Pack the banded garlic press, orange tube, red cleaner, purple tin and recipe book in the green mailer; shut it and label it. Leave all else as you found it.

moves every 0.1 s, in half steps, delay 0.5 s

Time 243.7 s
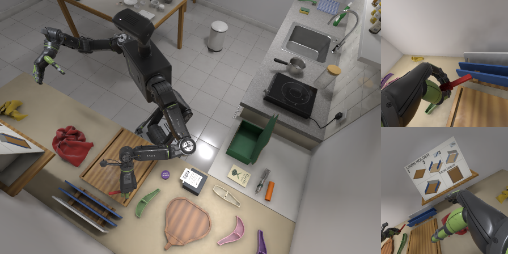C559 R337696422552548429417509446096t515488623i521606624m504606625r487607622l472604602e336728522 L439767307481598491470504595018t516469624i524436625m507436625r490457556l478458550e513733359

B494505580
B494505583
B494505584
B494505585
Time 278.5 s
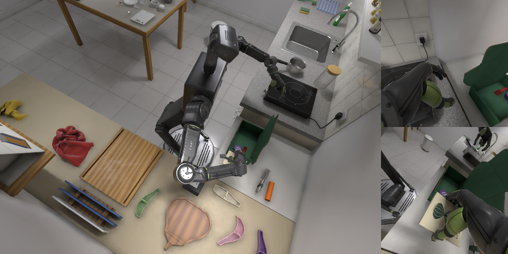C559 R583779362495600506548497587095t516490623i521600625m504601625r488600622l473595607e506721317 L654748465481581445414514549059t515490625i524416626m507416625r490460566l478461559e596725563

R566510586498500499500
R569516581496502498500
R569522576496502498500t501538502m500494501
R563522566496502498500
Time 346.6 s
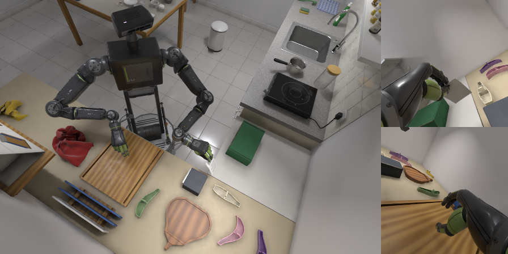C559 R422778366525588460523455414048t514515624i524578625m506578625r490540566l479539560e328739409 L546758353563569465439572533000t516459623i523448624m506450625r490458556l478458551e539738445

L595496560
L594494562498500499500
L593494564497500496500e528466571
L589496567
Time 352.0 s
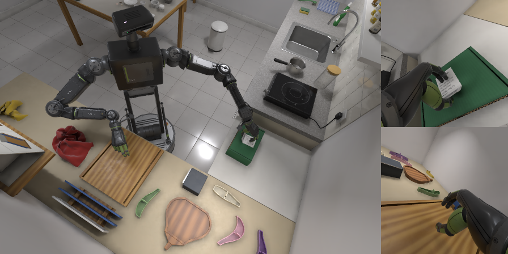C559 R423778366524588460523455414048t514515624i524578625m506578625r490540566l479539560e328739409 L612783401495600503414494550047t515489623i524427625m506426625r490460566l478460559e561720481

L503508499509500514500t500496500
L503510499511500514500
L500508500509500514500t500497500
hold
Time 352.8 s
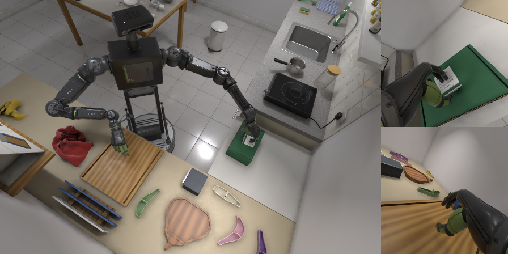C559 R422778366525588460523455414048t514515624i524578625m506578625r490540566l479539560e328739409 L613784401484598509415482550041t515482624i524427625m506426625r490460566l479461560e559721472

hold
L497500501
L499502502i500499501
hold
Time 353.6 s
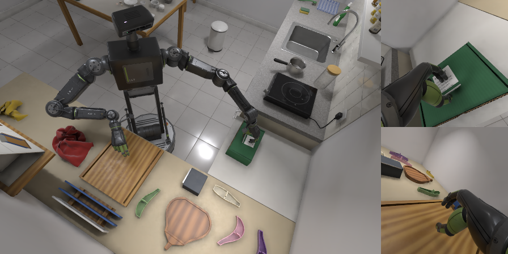C559 R422778366525588460523455414048t514515624i524578625m506578625r490540566l479539560e328739409 L613785401482598510416479549039t515480624i523427625m506426625r490460566l479461560e559722471

L493502505500500500500i501490500
L489502508t500505500i500488500m500494500
L487500507499500497500t500506500i500485500m500492500
L487500507i500486500m500493500
L487500507499500497500t500508500i500483499m500490500
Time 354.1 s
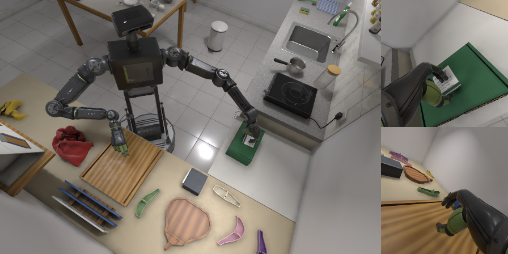C559 R422778366525588460523455414048t514515624i524578625m506578625r490540566l479539560e328739409 L613785401482598510416480549040t515481624i524427625m506425625r490460566l479461560e559722471

L488502510t500505500i501486500m500496501e505492516
L488502510t501509500i501482498m500493500
L489502508498500499500t501505500i501487499m500497500
L487502507499500497500t500509500i500485497m500491500
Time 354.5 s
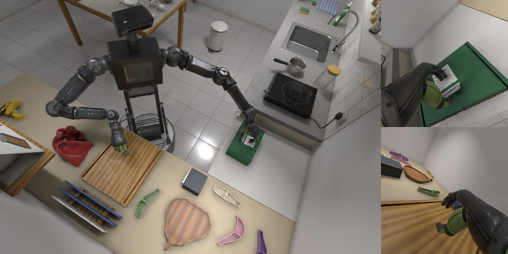C559 R422778366525588460523454414048t514515624i524578625m506578625r490540566l479539560e328739409 L611785402484598509415481550053t515487624i523419625m506418625r490460566l479461560e559721474

L487500507t500507500m500491500
L490500506i500501501m500492501
Li500509503m501493501
Li500510503
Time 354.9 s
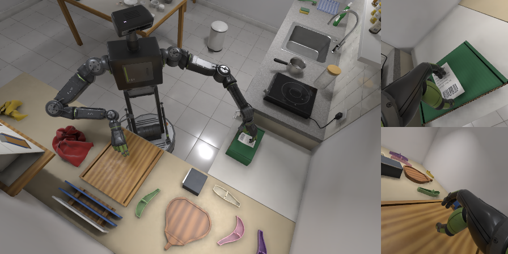C559 R422778366525588460523454414048t514515624i524578625m506578625r490540566l479539560e328739409 L609785403485599508415483550073t515495624i524403625m506410625r490460566l479461560e560720478

Li500507501
L501502498500500500500m501495500
L508500484499500497500i500501500
L517498473497500496500
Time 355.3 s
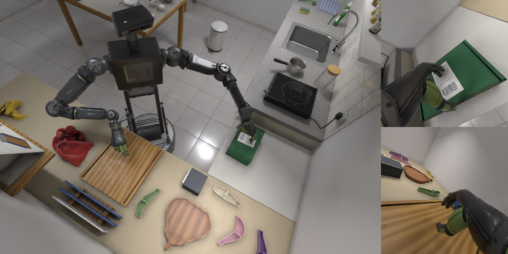C559 R422778366525588460523454414048t514515624i524578625m506578625r490540566l479539560e328739409 L607785404487599508415485550088t515503624i524397624m506404625r490460566l479461560e561719481

L521498477497500496500
L522502496
L525502526m500498500
L522502550m499499500
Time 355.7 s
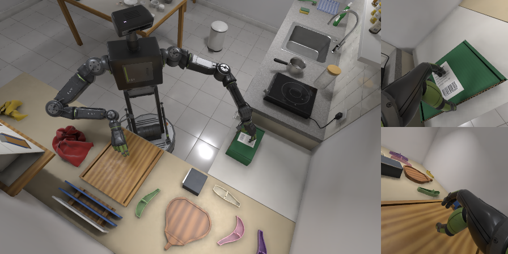C559 R422778366525588460523455414048t514515624i524578625m506578625r490540566l479539560e328739409 L607785403488599508414486550085t515503624i524404625m506403625r490460566l479461560e561719481

L497502555
L468502540m499501500
L455500504m499503500
L457500471m499504501
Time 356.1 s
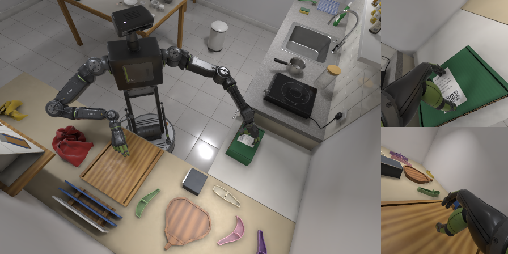C559 R422778366525588460523455414048t514515624i524578625m506578625r490540566l479539560e328739409 L612785400490599506414488550086t515503624i524403625m507401625r490460566l479461560e560721476

L454500458m500504501
L454500472m500503501
L458500503499502502500
L471500534m501502500
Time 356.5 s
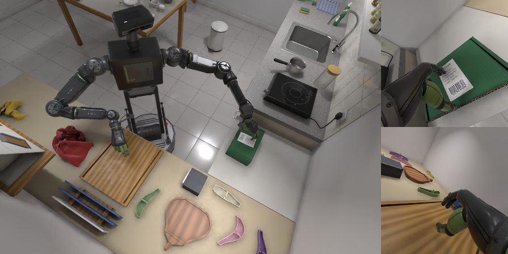C559 R423778366524588460523454414048t514515624i524578625m506578625r490540566l479539560e328739409 L610785409490599506414489550087t515503624i524403625m506399625r490460566l479461560e562719485

L495500554m501503500
L513500558
L497500553
L469500538
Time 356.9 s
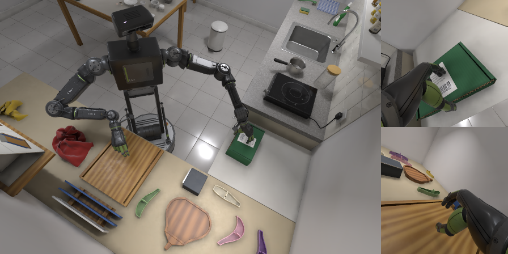C559 R422778366525588460523455414048t514515624i524578625m506578625r490540566l479539560e328739409 L601785402490599506414489550085t515503624i524403625m505403625r490460566l479461560e561720483

L457500505m500500501
L459498474
L464498457m500499500
L471500456m500499500e500510462
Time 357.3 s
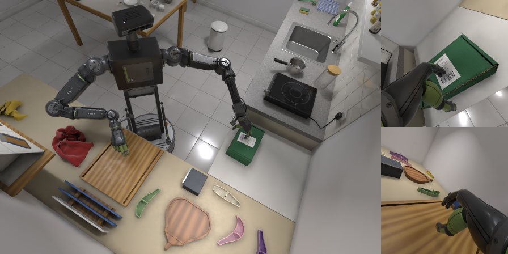C559 R422778366524588460523454414048t514515624i524578625m506578625r490540566l479539560e328739409 L600785413490599505414489550084t515503624i524403625m507405625r490460566l479461560e562716495

L483500473
L491498491
Lm501498500
hold
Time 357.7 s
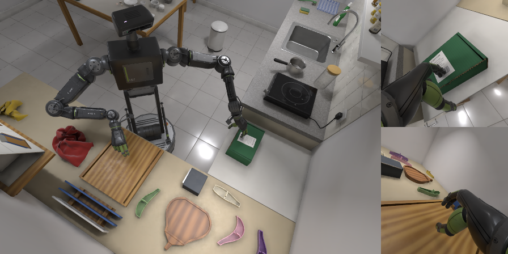C559 R422778366525588460523455414048t514515624i524578625m506578625r490540566l479539560e328739409 L593785410490599506414488550084t515503624i524403625m506405626r490460566l479461560e562717494

L498494499
L498472499
L498446499496500498500t500502500i500498500m500498500
L494434499487500491500
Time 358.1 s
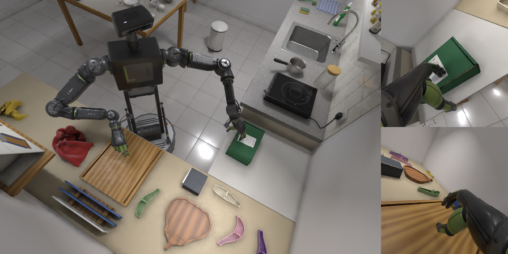C559 R422778366525588460523454414048t514515624i524578625m506578625r490540566l479539560e328740409 L591786407490599506414488550084t515503624i524403625m506404625r490460566l479461560e562717491

L489436499479502484500t500503500i500497500m500497500
L488446496473502482500
L491456495472502481500t500503500i500497500m500497500
L490460493472502481500
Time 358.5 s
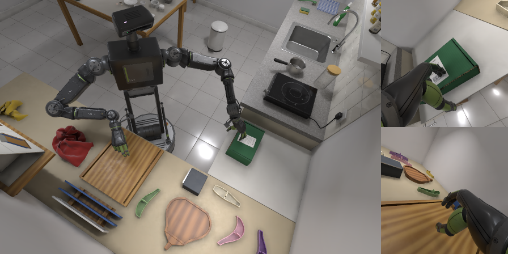C559 R423778366524588460523455414048t514515624i524578625m506578625r490540566l479539560e328740409 L591780406490599505414489550086t515503624i524403625m507403625r490460566l479461560e562716492

L490460493473502483500t500503500i500497500m500497500
L489462494473502483500
L488464496475502483500i500498500m500497500
L490470497481502485500t500501500
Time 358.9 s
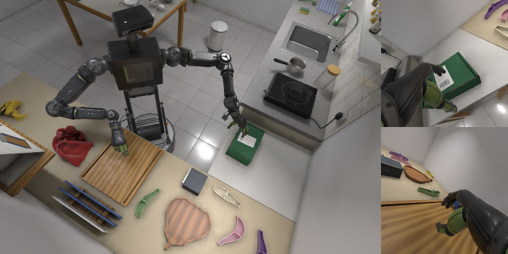C559 R422778366525588460523454414048t514515624i524578625m506578625r490540566l479539560e328740409 L589769405503599487415509551092t515507624i524399625m507400625r490460566l479461560e562712500

L493478496485502490500
L495486497491500495500
L497494501
hold
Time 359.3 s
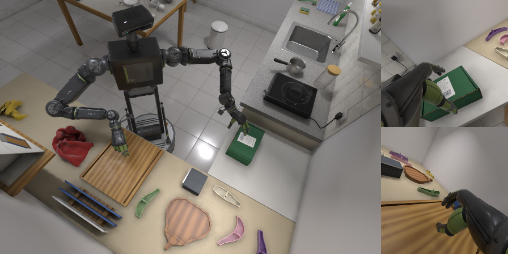C559 R422778366524588460523455414048t514515624i524578625m506578625r490540566l479539560e328740409 L588762402514594469418528549096t515510624i524396625m507397625r490460566l479461560e562710505

hold
hold
hold
hold
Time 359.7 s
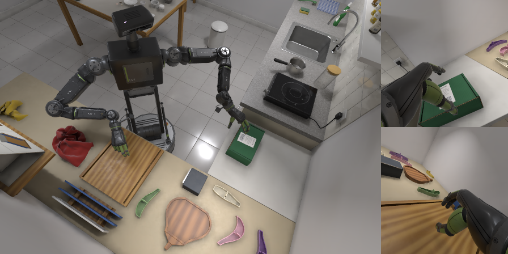C559 R422778366524588460523455414048t514515624i524578625m506578625r490540566l479539560e328740409 L588758401519590461420537547096t515511624i524398625m507396625r490460566l479461560e561709507

hold
hold
hold
hold
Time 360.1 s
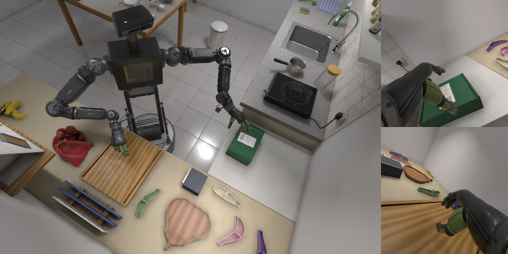C559 R423778366525588460523454414048t514515624i524578625m506578625r490540566l479539560e328740409 L588758401519590461420537547096t515510624i524398625m507396625r490460566l479461560e561708507

hold
hold
hold
hold
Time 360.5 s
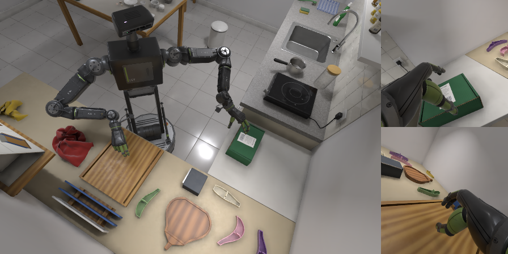C559 R422778366525588460523455414048t514515624i524578625m506578625r490540566l479539560e328740409 L588758401519590461420537547096t515510624i524398625m507396625r490460566l479461560e561708507

done
